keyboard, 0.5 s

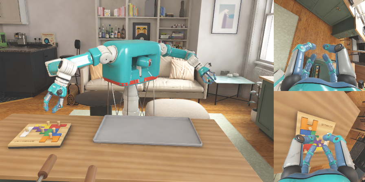R -403 365 956, -38 90 -20, -86 -27 44, 29, tips 0 -21 123, 21 0 123, 0 21 123, -21 0 123. L 572 356 1570, 64 65 -41, 61 -76 -23, 30, tips 0 22 123, 22 0 123, 0 -21 123, -21 0 123. Base. Camera 533, 0 27 96, 100 -2 0

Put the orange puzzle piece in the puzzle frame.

R> d3 r1 w8 k10 j20
